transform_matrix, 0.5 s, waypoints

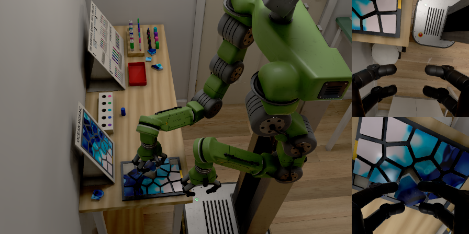R 412 36 66, 0 0 -100, 90 44 0, 27, tips 18 -25 131, 18 19 132, -18 20 130, -18 -17 130. L 235 193 126, 0 0 -100, -99 -11 0, 40, tips 19 28 131, 18 -28 130, -18 -28 131, -18 28 130. Base. Camera 435 855 1302, -9 -65 -75, -99 9 4
right matrix: -0.438 0.899 -0.002 0.412 0.899 0.438 -0.001 0.036 0.000 -0.002 -1.000 0.066; gripper: 0.027; thumb: 0.018 -0.025 0.131; index: 0.018 0.019 0.132; middle: -0.018 0.020 0.130; ring: -0.018 -0.017 0.130
left matrix: 0.114 -0.993 -0.001 0.235 -0.993 -0.114 0.000 0.193 0.000 0.001 -1.000 0.126; gripper: 0.040; thumb: 0.019 0.028 0.131; index: 0.018 -0.028 0.130; middle: -0.018 -0.028 0.131; ring: -0.018 0.028 0.130
base: 0.000 0.000 0.000

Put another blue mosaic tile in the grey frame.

right matrix: -0.383 0.924 -0.001 0.413 0.924 0.383 0.003 0.034 0.004 0.000 -1.000 0.048; gripper: 0.012; thumb: 0.018 -0.018 0.127; index: 0.018 0.007 0.125; middle: -0.018 0.016 0.128; ring: -0.018 -0.009 0.127
left matrix: 0.114 -0.994 -0.001 0.235 -0.994 -0.114 0.002 0.193 -0.002 0.001 -1.000 0.126; middle: -0.018 -0.028 0.130
